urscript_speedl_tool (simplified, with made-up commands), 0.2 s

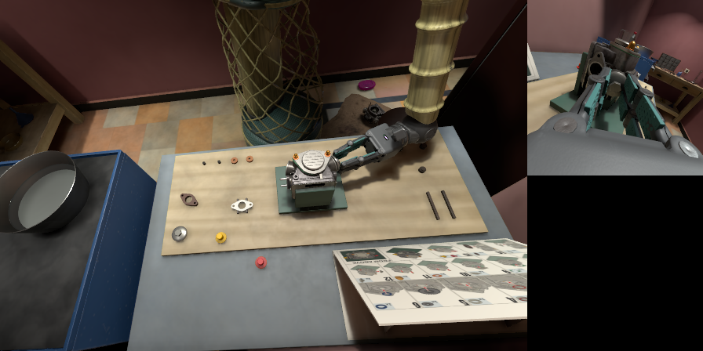R 146 565 342, -92 0 -39, -39 -10 92, 25. Camera 670, -9 87 48, 99 10 0

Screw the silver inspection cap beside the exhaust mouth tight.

speedl(in_tool([-0.002, 0.002, -0.002, 0.00, 0.01, -1.94]), a=5)
rq_move(199)
